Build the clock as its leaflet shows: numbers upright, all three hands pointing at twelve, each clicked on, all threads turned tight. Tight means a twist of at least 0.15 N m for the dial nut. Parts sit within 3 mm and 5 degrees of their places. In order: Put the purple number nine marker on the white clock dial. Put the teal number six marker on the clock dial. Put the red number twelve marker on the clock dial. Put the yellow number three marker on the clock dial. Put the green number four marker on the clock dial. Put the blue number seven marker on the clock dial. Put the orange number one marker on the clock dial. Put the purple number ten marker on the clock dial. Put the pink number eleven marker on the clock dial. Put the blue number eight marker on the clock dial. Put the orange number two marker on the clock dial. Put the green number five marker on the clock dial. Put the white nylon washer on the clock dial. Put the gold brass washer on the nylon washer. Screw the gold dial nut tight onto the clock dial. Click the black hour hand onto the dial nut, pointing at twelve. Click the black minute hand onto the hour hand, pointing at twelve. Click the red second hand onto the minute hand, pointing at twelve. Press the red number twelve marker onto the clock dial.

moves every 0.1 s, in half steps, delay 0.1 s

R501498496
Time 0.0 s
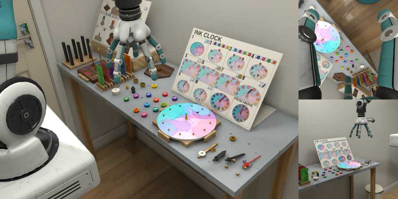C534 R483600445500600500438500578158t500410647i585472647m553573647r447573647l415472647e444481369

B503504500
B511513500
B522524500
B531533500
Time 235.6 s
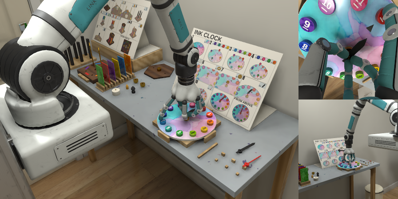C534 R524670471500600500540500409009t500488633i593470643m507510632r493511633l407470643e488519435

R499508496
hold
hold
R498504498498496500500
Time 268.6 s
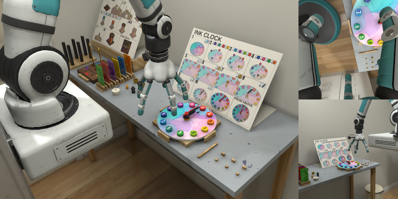C534 R501634448500600500589500454155t500414648i587472646m550569648r450569648l412471646e461486408

hold
Rt500498500l501501500
R502498500t500506500i498501500m499499500r501498500l503501500
R511498508t500511500i494502500m497496500r503495500l506502500
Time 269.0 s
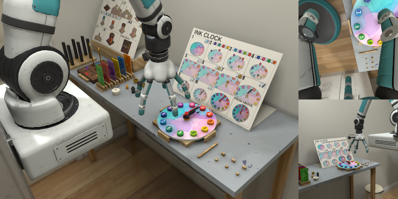C534 R501634448500600500589500454158t500411647i586472647m552572647r448572646l415472647e462486409

R521500518t500512500i492502500m495493500r505493500l508503500
R537500531500508500500t500509500i490503500m494492500r506492500l509503500
R551498542500516500500t500506500i490503500m494491500r506491500l510503500
R560498550500522500500t500505500i490503500m494491500r507491500l510503500
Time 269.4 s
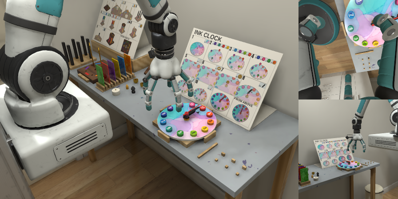C534 R509634455500600499586500449139t500424647i574476647m546563647r454563647l425476647e466489413

R561498554502524500500t500504500i490503500m494491500r507491500l510503500
R563498557502526498500t500504500i489503500m494491500r507491500l511503500
R563498555500528498500t500505500i489504500m494491500r507490500l511503500
R563498555500528500500t500507500i489504500m493491500r507490500l511504500
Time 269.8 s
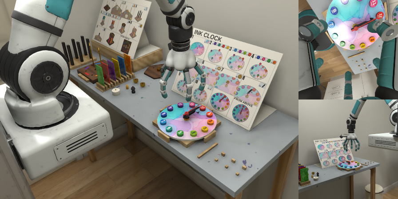C534 R522634468500600499574500433118t500430647i562480647m539553647r462552647l438479647e473496420

R565500557500528500500t500508500i490504500m493491500r507490500l510504500
R563510555502528498500t500508500i489503500m493491500r507490500l511504500
R557522552502526498500t500508500i489503500m493491500r507490500l511504500
R549540544500526498500t500509500i489504500m493491500r507490500l511504500
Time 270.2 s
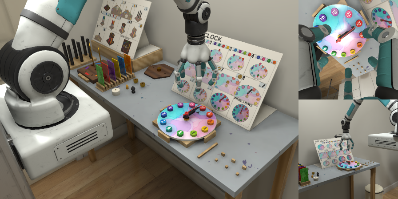C534 R536637480499600500559500419094t500439647i550484647m531543647r470541647l450484647e481506427

R538558534500528498500t500509500i489504500m493490500r507490500l511504500
R525568519502528498500t500509500i488504500m493490500r507490500l512504500
R513566507502526498500t500510500i488504500m493490500r507490500l512503500
R502554500500522498500t500511500i488504500m493490500r507490500l512503500
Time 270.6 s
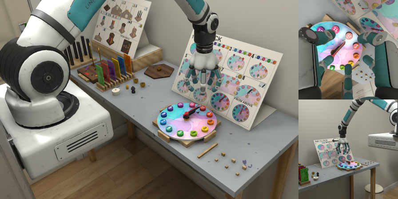C534 R542650486500600499541500409068t500450647i537488647m523532647r478530647l463488647e488518434

R498540498500518498500t500512500i489504500m493490500r503496500l511503500
R498524498502510500500t500512500i494502500m496495500r503496500l506502500
R501514496t500511499i495501499m497496499r502497499l505502499
R501510496t500511499
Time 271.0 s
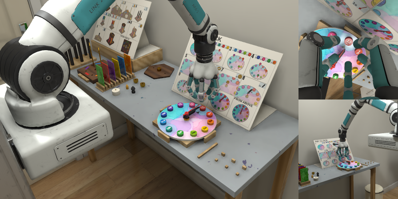C534 R542657486500600500533500406047t500464647i528491647m517524647r483524647l472491647e490522435

R498510498t500506500r501498500
R498508498t500505500r501499500
R498508498t500501499i496501499m498497499r502498499l504501499
R501506496t500505498i492503497m495493497r505493497l508503497
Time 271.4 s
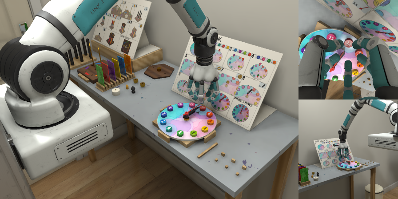C534 R542659486500600500533500406039t500472646i526491646m516522646r484522646l474492646e491524436

R501506496t500501500i500501500m500499500r501499500l501500500
R500508498t500504500i497501499m498497499r502497499l503501499
R498508498t500499501i504499502m502504502r497504502l495499502
Rm502503501
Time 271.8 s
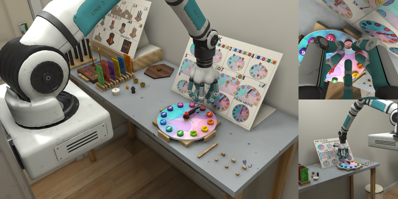C534 R542662486500600500533500406032t500475646i522493645m514519645r486519645l478493645e491525436

hold
hold
hold
R500506498
R500514498
